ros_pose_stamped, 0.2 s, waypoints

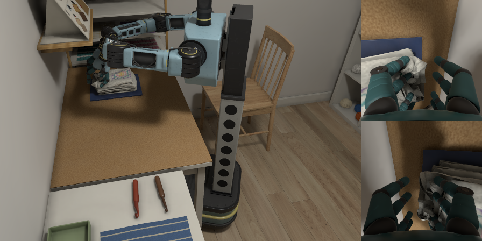R 636 -63 864, 41 22 -89, -79 -41 -46, 45, tips 18 -31 131, 19 30 130, -19 31 131, -19 -31 131. L 591 33 864, 42 18 -89, 81 36 46, 46, tips 18 31 131, 19 -31 131, -19 -30 131, -19 31 131. Base. Camera -121 1271 1640, 17 -78 -60, -98 -21 0
right_pose: {position: {x: 0.6361, y: -0.0632, z: 0.8641}, orientation: {x: -0.831, y: 0.503, z: -0.121, w: 0.205}}
right_gripper: {position: 0.0453}
right_thumb: {thumb_x: 0.0183, thumb_y: -0.0310, thumb_z: 0.1310}
right_index: {index_x: 0.0186, index_y: 0.0305, index_z: 0.1302}
right_middle: {middle_x: -0.0186, middle_y: 0.0309, middle_z: 0.1309}
right_ring: {ring_x: -0.0186, ring_y: -0.0307, ring_z: 0.1310}
left_pose: {position: {x: 0.5906, y: 0.0327, z: 0.8639}, orientation: {x: 0.532, y: 0.813, z: 0.197, w: 0.131}}
left_gripper: {position: 0.0462}
left_thumb: {thumb_x: 0.0182, thumb_y: 0.0313, thumb_z: 0.1308}
left_index: {index_x: 0.0186, index_y: -0.0311, index_z: 0.1310}
left_middle: {middle_x: -0.0186, middle_y: -0.0305, middle_z: 0.1314}
left_ring: {ring_x: -0.0186, ring_y: 0.0312, ring_z: 0.1312}
base: {forward: 0.0000, left: 0.0000, turn_left: 0.000}

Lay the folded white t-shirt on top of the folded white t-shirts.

right_pose: {position: {x: 0.6457, y: -0.0598, z: 0.8616}, orientation: {x: -0.828, y: 0.500, z: -0.133, w: 0.217}}
right_gripper: {position: 0.0459}
right_thumb: {thumb_x: 0.0183, thumb_y: -0.0306, thumb_z: 0.1311}
right_index: {index_x: 0.0186, index_y: 0.0305, index_z: 0.1312}
right_middle: {middle_x: -0.0186, middle_y: 0.0316, middle_z: 0.1314}
right_ring: {ring_x: -0.0186, ring_y: -0.0309, ring_z: 0.1311}
left_pose: {position: {x: 0.6000, y: 0.0370, z: 0.8615}, orientation: {x: 0.530, y: 0.809, z: 0.212, w: 0.140}}
left_gripper: {position: 0.0455}
left_thumb: {thumb_x: 0.0182, thumb_y: 0.0312, thumb_z: 0.1306}
left_index: {index_x: 0.0186, index_y: -0.0306, index_z: 0.1306}
left_middle: {middle_x: -0.0186, middle_y: -0.0306, middle_z: 0.1317}
left_ring: {ring_x: -0.0186, ring_y: 0.0309, ring_z: 0.1304}
base: {forward: 0.0001, left: 0.0000, turn_left: 0.000}
